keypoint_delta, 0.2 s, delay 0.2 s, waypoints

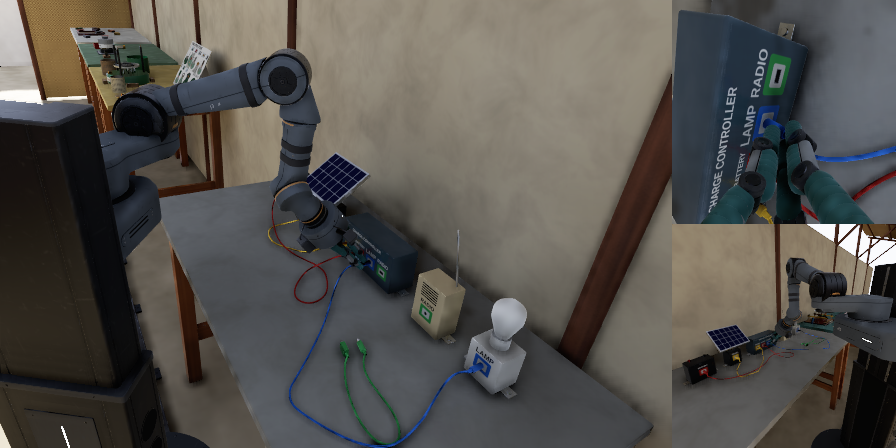R 102 633 957, 57 77 29, 4 33 -94, 8. Base. Camera 690, 3 48 88, 100 -7 0

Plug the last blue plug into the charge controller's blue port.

R499501499501492517503504487 B500500500
